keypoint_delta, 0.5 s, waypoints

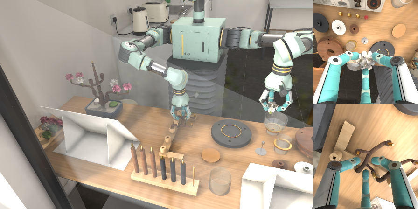R 77 766 978, 6 100 -2, -31 0 -95, 32, tips 0 -24 146, 21 12 147, -21 12 146. L 415 556 742, 0 100 0, -96 0 -28, 34, tips 0 25 146, 23 -13 146, -21 -12 146. Base. Camera 1577, -5 57 82, 100 8 0

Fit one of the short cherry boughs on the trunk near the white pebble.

R500500500494500483506500518t500509500i491495500m507496500 L500500500515500504486500495t501488495i484512492m512506495 B500500500
